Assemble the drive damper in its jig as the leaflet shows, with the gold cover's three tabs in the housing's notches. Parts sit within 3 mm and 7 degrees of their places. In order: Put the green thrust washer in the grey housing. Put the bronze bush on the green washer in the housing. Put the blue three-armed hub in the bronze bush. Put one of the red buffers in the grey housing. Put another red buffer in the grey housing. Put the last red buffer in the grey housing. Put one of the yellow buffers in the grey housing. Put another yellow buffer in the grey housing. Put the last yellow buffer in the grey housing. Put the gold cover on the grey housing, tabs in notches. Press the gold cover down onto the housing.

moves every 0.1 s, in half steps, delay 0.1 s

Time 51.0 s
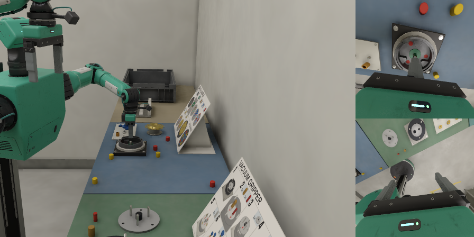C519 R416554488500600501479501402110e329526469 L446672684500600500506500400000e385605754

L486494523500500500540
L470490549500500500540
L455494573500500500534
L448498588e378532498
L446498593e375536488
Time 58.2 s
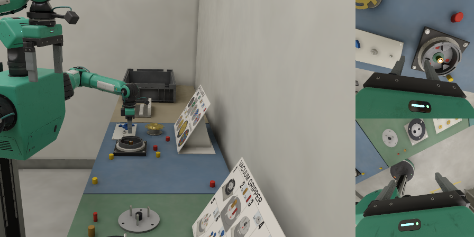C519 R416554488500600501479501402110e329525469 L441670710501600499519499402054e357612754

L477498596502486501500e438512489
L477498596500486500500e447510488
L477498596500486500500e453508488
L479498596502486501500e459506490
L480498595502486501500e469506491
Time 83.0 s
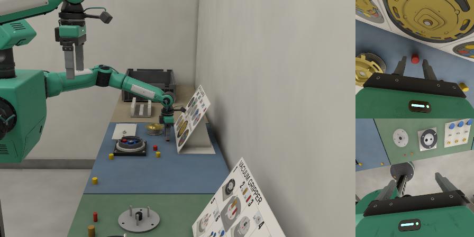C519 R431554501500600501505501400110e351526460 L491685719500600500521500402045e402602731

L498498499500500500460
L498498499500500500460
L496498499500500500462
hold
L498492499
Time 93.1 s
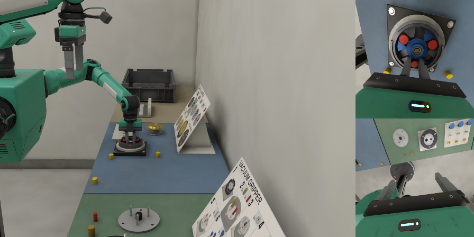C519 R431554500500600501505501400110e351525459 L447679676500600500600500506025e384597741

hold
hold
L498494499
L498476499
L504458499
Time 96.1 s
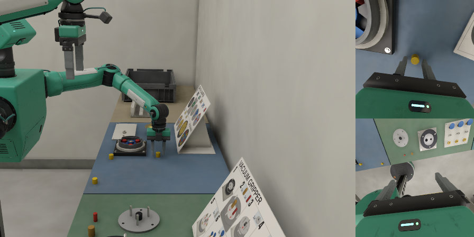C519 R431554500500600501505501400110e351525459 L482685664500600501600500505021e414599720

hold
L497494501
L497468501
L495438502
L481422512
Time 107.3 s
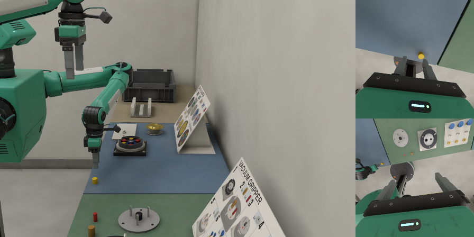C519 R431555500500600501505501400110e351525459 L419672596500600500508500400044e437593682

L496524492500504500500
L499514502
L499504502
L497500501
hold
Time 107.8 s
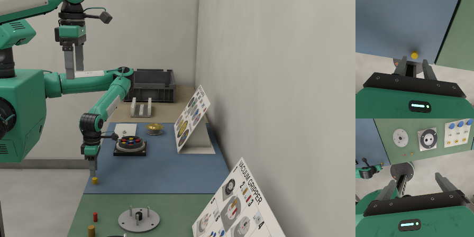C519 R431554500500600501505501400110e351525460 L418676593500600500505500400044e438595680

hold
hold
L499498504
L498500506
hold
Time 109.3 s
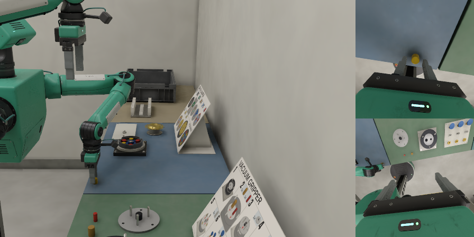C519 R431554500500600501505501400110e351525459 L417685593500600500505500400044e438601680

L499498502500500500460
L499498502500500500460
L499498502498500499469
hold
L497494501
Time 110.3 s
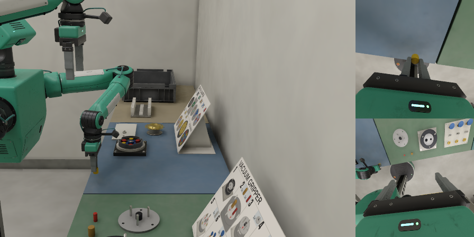C519 R431555500500600501505501400110e351525459 L420670598501600500501500400021e435591687

L532472592499514502500
L535492599500514500500
L537498600500516500500
L538500598500516500500
L536500597503514499500e434498579
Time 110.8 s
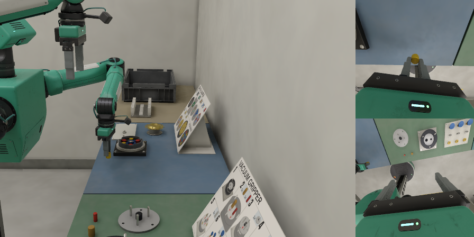C519 R431554500500600501505501400110e351525459 L430667624500600499486499401021e418589714

L536498597503514499500e434498568
L538498598500516500500e431502563
L536500597500516500500
L537500600500514500500
L538500598500514500500
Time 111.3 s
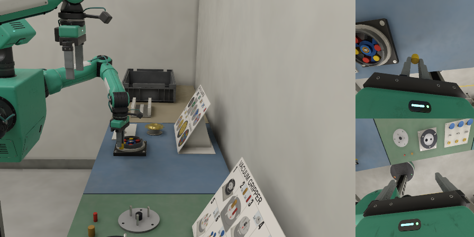C519 R431554500500600501505501400110e351525459 L441667651500600499473499404021e399590732

L538498596501514498500
L537498595503516499500e452504528
L535498595503516499500e459502522
L532502583500514500500e466504518
L526508566500514500500
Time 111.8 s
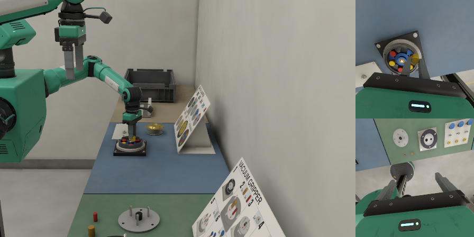C519 R431554500500600501505501400110e352525459 L451667676500600499459499409021e385592740

L514516539
L502520511
L498512499
hold
hold
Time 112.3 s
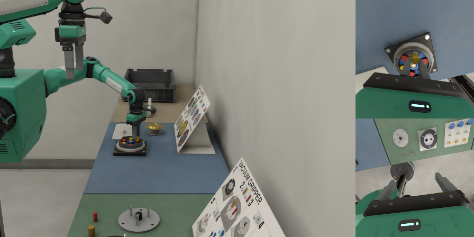C519 R431554500500600501505501400110e352525459 L453671681500600500456500410021e384594741

hold
hold
L499498497
L499498496
hold
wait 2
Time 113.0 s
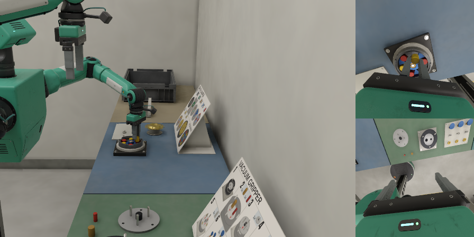C519 R431554500500600501505501400110e351525459 L453671680500600500456500410021e384594741

L499500497
L501504496
L501510498
L500518500
L498524499
L498526499
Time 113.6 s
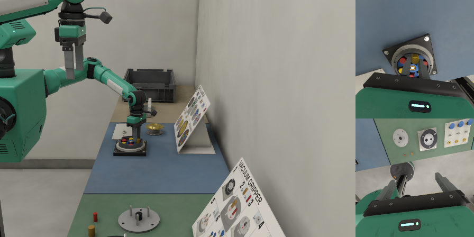C519 R431554500500600501505501400110e351525459 L454675680500600499456499410021e386595740

L498524499
L498516499
hold
L497500501
hold
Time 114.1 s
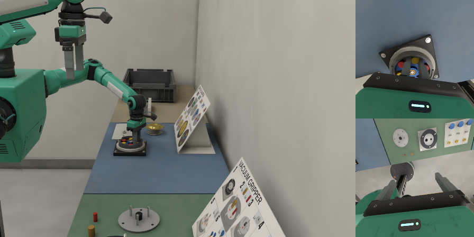C519 R431554500500600501505501400110e351525459 L454679680500600499456499410021e386596740

hold
L498498499500500500510
L498498499500500500503
L498496499
L498476499
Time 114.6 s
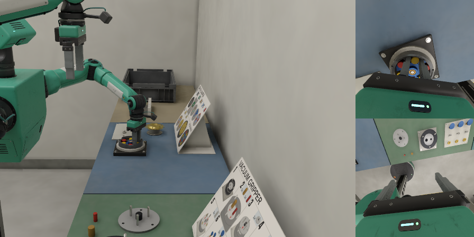C519 R431554500500600501505501400110e351525459 L454679680500600499456499410024e386596740

L499456502500498500500
L503456516500486500500
L505468534500472500540
L509484548500466500540e483492507
L511494553500464500540
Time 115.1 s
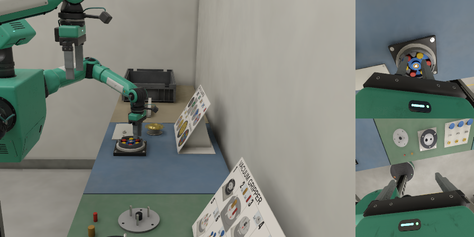C519 R431554500500600501505501400110e351525459 L455670687500600499472499404058e382594742

L511498555500464500540
L511498553501466498534
L513498553503466499500
L511498555502466501500
L511498555500464500500
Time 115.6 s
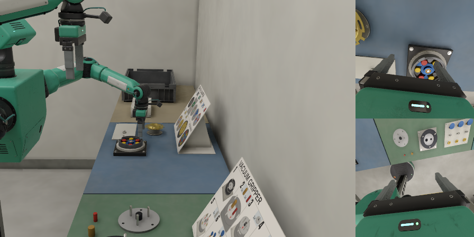C519 R431554501500600501505501400110e352526459 L459670700500600500502500400110e378595743

L511498553500464500500
L511498553500466500500
L511498553500466500500
L511498555501464498500e500498500
L513498553503464499500e503496499
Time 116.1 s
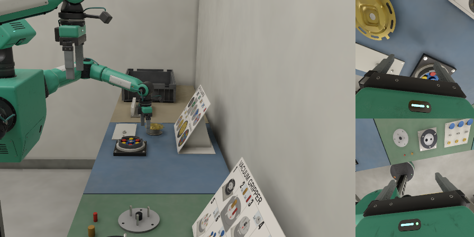C519 R431554501500600501505501400110e352525459 L463670717500600499538499407110e375595745

L513496553502466501500e503498499
L511498553500466500500e503498499
L511498553500464500500
L511498555500464500500
L511496553500466500500
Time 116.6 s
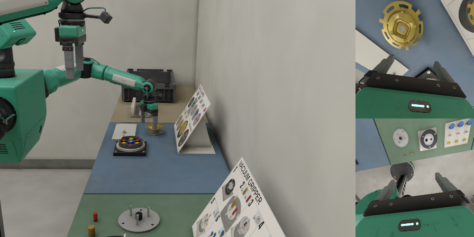C519 R431554501500600501505501400110e351526459 L466670732500600499566500425110e375595744

L510498550503466499500
L509498546503466499500
L508500539500468500500
L503508520500480500500
L500516506
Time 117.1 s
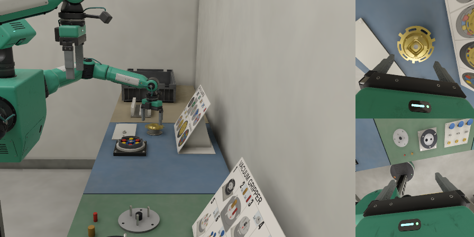C519 R431554501500600501505501400110e351526459 L469671742500600500584500446110e377596744

L498512499
hold
L499498497
hold
L499500497
L500512500
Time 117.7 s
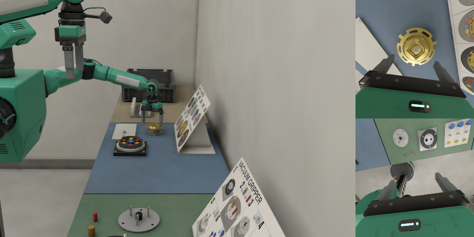C519 R431554501500600501505501400110e351526459 L469673743500600500585500447110e378597744

L501526503500498500500
L502526505
L504518508
L509506518
L513500524
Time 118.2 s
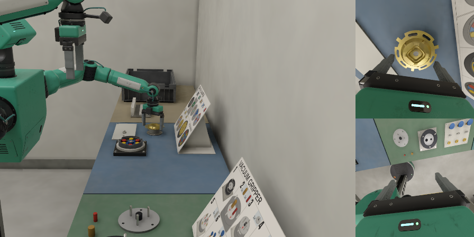C519 R431554501500600501505501400110e351526459 L470679744500600500585500447110e380599743

L512498521
L506496513
L502496505
hold
hold
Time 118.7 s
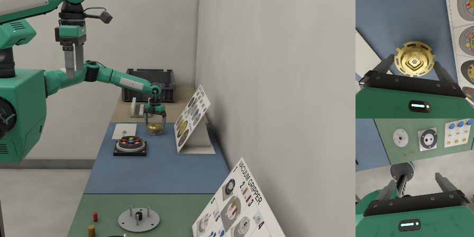C519 R431554501500600501505501400110e351526459 L473679749500600500585500447110e383599742

L498496499500500500496
hold
L499498497500500500496
hold
L496496499501500498496
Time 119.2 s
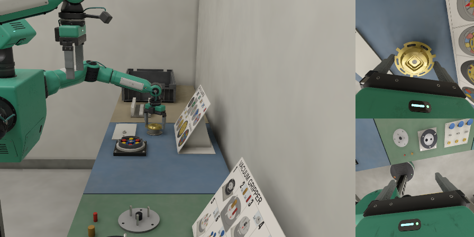C519 R431554501500600501505501400110e351526459 L473679749500600500585500447108e383599742

L498484499
L496470494500498500500
L486458468500490500500
L474454440502480501500e476476508
L466468420502474501500
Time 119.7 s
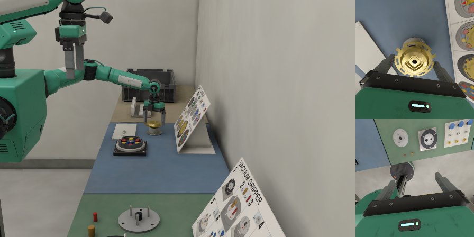C519 R431554501500600501505501400110e351526459 L471673744501600500588500452108e380597743

L461486410499474502500
L460496408497474501500
L462498408498474499500
L462498408500474500500
L461498406499474502500
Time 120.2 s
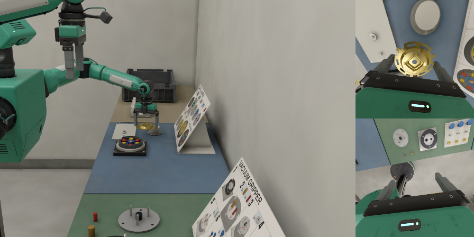C519 R431554501500600501505501400110e352525459 L460670718501600501597500478108e372595745

L461498406499474502500e505492498
L461498406500474500500
L460496408500474500500
L461498410500474500500
L464498420500474500500
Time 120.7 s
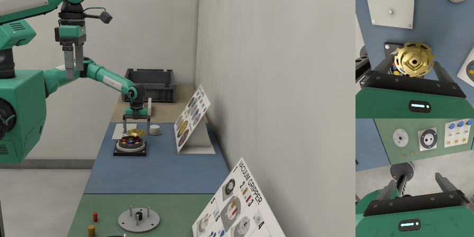C519 R431554501500600501505501400110e352526460 L450670693500600501600500502108e374594745

L471500433500476500500
L483508462497484501500
L494518487
L498514499
hold
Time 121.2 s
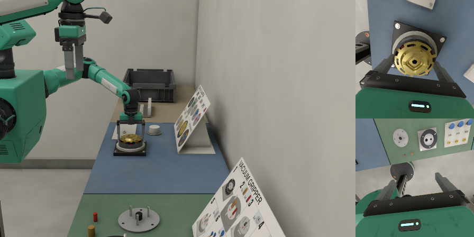C519 R431554500500600501505501400110e352526460 L446673684499600500599501514108e377595744

hold
hold
L498500499
L497502501
L497504501
L497504501
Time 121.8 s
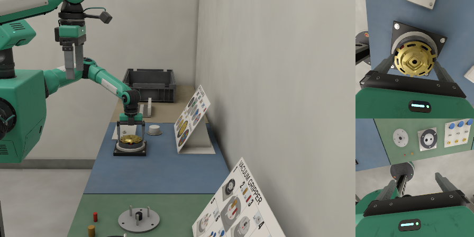C519 R431554501500600501505501400110e352526460 L446674684500600500599500514108e377595744

hold
L498500499
hold
hold
L498500499
L496502499
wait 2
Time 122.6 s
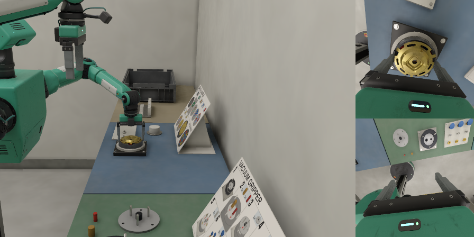C519 R431554500500600501505501400110e352526460 L446675684501600500599499514108e377596744

hold
L497502501500500500510
hold
L496488501
L496466501e498484499
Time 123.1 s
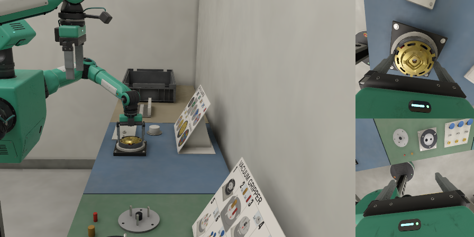C519 R431554500500600501505501400110e352526460 L446675684500600500599500514110e377596744

L497434501
L497404503500500500500
L488398517
L477404536
L466434554499500502500
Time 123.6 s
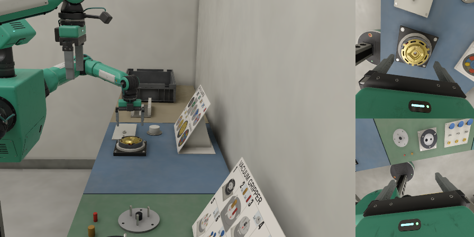C519 R431554500500600501505501400110e352525459 L444651689501600500599499514110e369591746

L460470565
L467494552
L483500526
hold
hold
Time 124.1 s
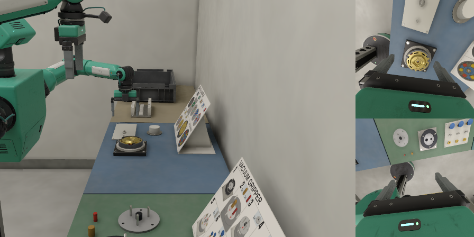C519 R431554501500600501505501400110e352525459 L438648699500600500599500514110e358594749

hold
L510512478500490500496
L525528454500478500500e553484489
L536544434502474501496e577478480
L543552426503474499500
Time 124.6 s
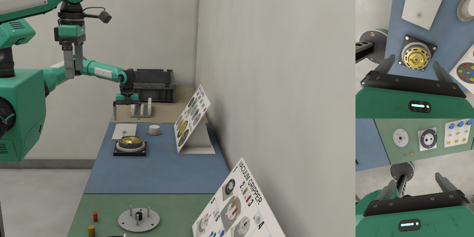C519 R431554501500600501505501400110e352525459 L441652693499600500597501525102e364593748

L542558423501474498496
L538562427501474498500
L529562440501474498496
L522554457498476499500
L510532478498486499496
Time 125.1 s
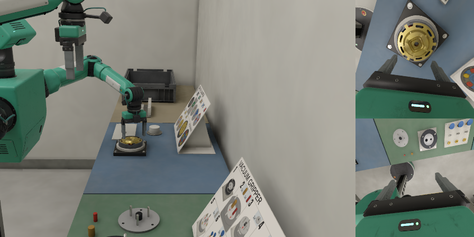C519 R431554500500600501505501400110e352526459 L452670673499600501587500549094e389592738

hold
L498498499501500498496
hold
L498498499500500500496
hold
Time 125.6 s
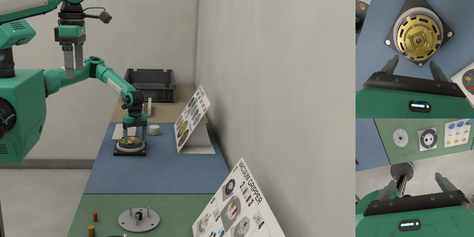C519 R431554500500600501505501400110e351526459 L452671673500600501586500551082e390593738

L498498499500500500496
hold
L497498501500500500496
Le500494500
L498498499500500500496
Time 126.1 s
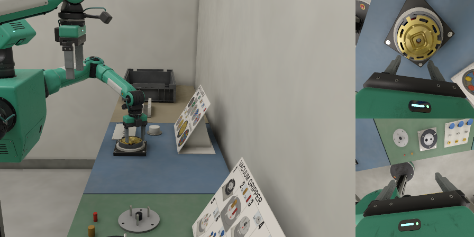C519 R431554500500600501505501400110e351526459 L452671673499600501586500551074e390593738

hold
L498498499501500498496
hold
L497498501500500500496
hold
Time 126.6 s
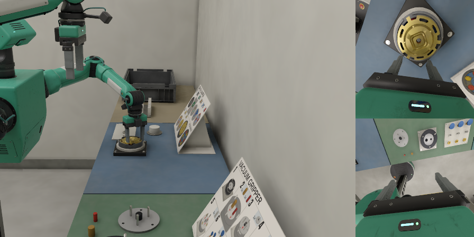C519 R431554500500600501505501400110e351526460 L452671673500600501586500551062e390592738

L500498500500500500496
hold
L498498499500500500496
hold
L498498499500500500496
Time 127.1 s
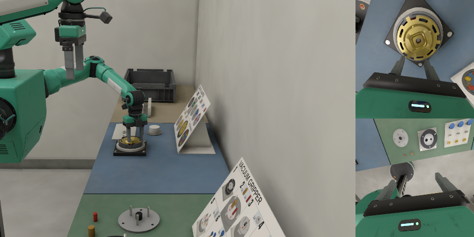C519 R431554500500600501505501400110e351526460 L453671673500600501586500551054e390592738

hold
L498498499500500500496
hold
L498500499498500499496
hold
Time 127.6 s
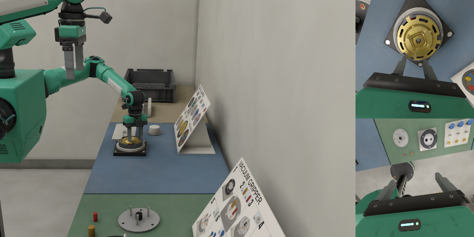C519 R431554500500600501505501400110e351526460 L453671673500600500586500551042e390592738

L497498501500500500496
hold
L498498499500500500496
hold
L498498499500500500496
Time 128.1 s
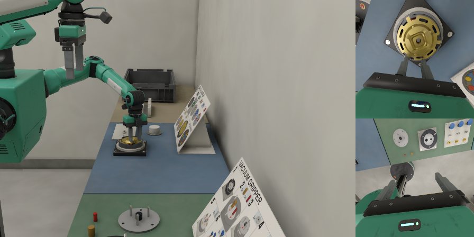C519 R431554500500600501505501400110e351526460 L453671673499600500586500551034e390592738

hold
L498498499501500498496
hold
L498498499500500500496
hold
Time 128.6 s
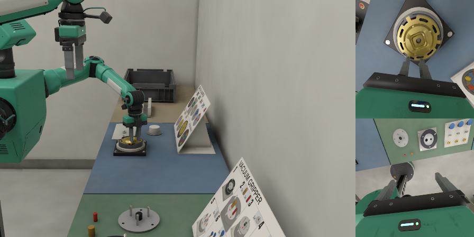C519 R431554500500600501505501400110e351526460 L453671673500600500586500551022e390592738

L498498499500500500496
hold
L498498499500500500496
hold
L497498501500500500496
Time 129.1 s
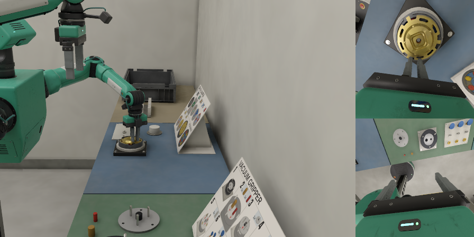C519 R431554500500600501505501400110e351526460 L453671673500600500586500551014e390592738

hold
L498498499500500500497
hold
L498500499500500500495
L497504501
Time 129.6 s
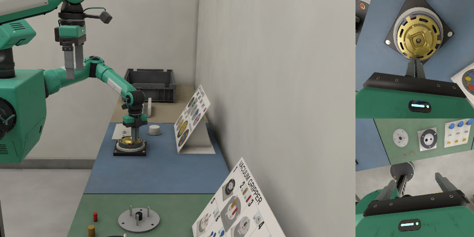C519 R431554500500600501505501400110e351526460 L453671673500600500586500551000e390592738

L497510501
L497510501
L497508503
L497504503
L494502504
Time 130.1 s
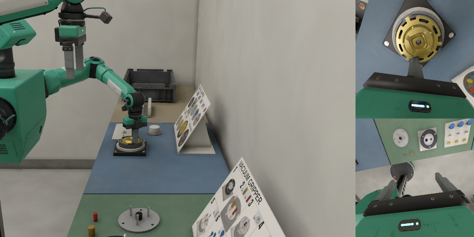C519 R431554500500600501505501400110e351526460 L452674673499600500586500551000e390593738

hold
L495498502
L497498503
L497498503
hold
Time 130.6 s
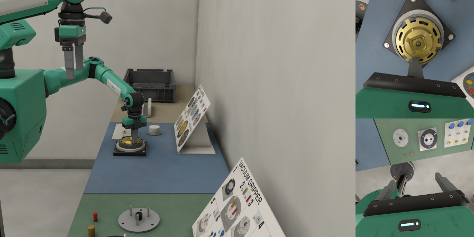C519 R431554500500600501505501400110e351526460 L452674674500600500586500551000e389593738

hold
L498496499
L499480497
L501460496501500498540
L499444497501500498540
L496432501498500499540e485476505
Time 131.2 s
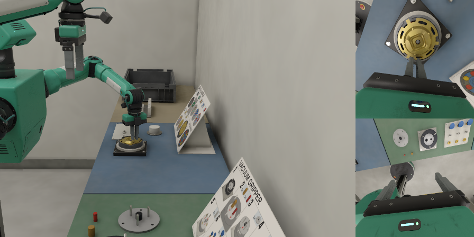C519 R431554500500600501505501400110e351526460 L452667674500600500586499551030e387591739

L490416509498500499540e476470508
L485408518500500500540
L473420539500500500540
L462444559500500500522
L460470566
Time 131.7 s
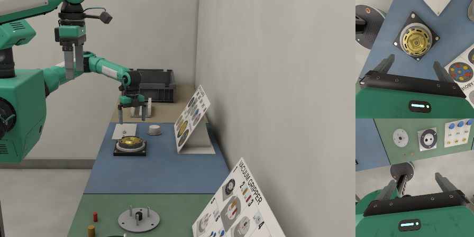C519 R431554500500600501505501400110e351526459 L448648680501600500586499551110e379587742

L462492559
L477500536
L492498512
hold
hold
